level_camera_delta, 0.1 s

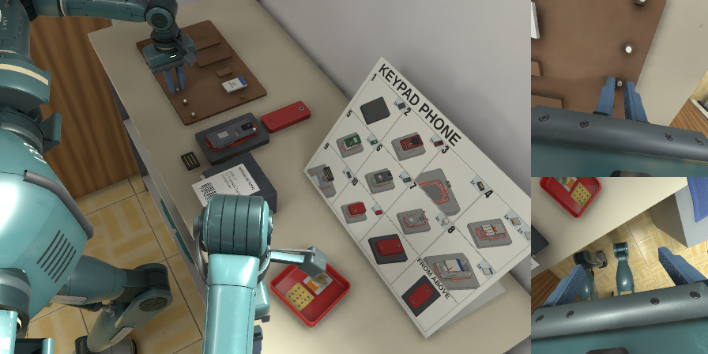R -27 621 248, 0 100 0, 21 0 -98, 110. L -218 811 890, 0 100 0, -88 0 -48, 15. Base. Camera 841, 0 80 60, 100 0 0

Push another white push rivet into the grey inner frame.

L500500500500500500485
